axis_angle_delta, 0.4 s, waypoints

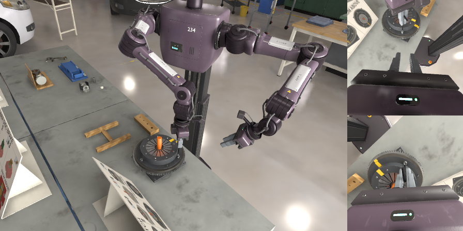R 377 130 158, 1 0 -100, 80 59 0, 6. L 359 327 252, 0 -67 -74, -100 0 0, 24. Base. Camera 1138 446 951, -72 -34 -61, -46 89 5

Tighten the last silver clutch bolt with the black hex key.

right position: 0.1 0.0 -1.5; rotation: 0.74 0.67 0.00 0.5; gripper: 0.0
left position: 0.0 0.0 0.0
base: 0.0 0.0 0.0
